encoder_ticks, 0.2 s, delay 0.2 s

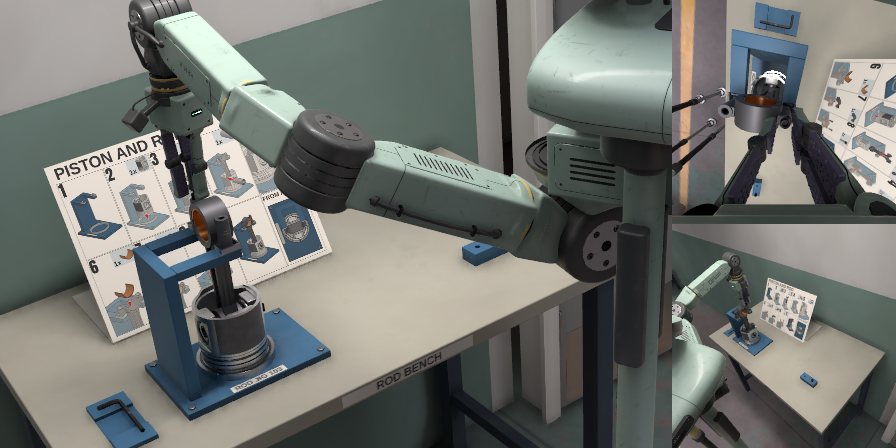R joints -56 117 81 76 65 104 -101, 758 123 1054, 0 0 -100, 97 -25 0, 20. Torso joints 608. Base. Camera -239 1142 1711, 53 -71 -47, -83 -54 -11
1411,3384,2971,2915,2784,3231,896,20,608,0,0,2048

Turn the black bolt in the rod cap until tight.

1408,3402,3000,2921,2762,3207,322,16,611,0,0,2048
